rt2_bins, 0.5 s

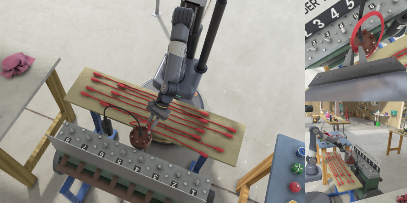R 534 32 138, 62 -16 -77, -26 -97 0, 16. Base. Camera 1100 217 1419, -47 -15 -87, -37 93 4

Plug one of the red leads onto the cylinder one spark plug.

0 128 128 108 128 128 128 255 128 128 128
